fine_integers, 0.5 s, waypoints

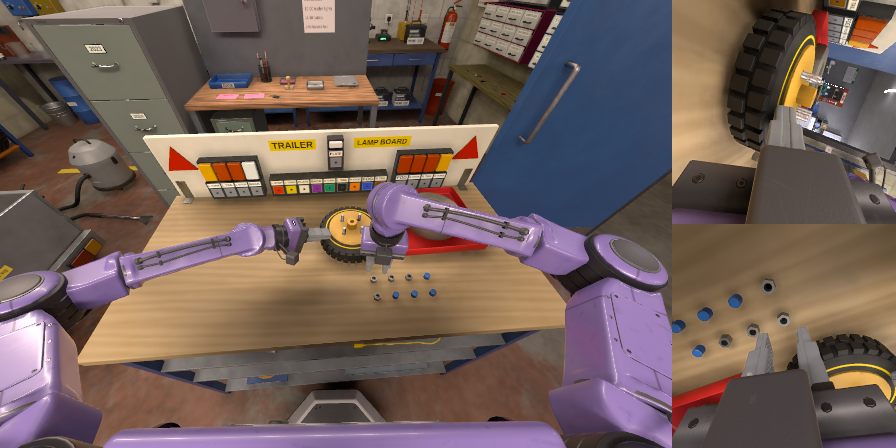R 422 -108 83, 1 0 -100, 15 99 0, 28. L 542 24 67, 38 -85 -36, 15 -33 93, 0. Base. Head -1 48. Camera 127 -1 569, 67 -1 -74, -1 -100 0
42186,-10784,8297,2330,31272,44,2836,54155,2396,6679,19112,4031,2751,0,0,0,0,-142,8388

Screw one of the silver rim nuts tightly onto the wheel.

42040,-10786,1464,2281,31320,2,2836,54176,2371,6097,19361,3992,2648,8,-16,0,-2,-143,8385
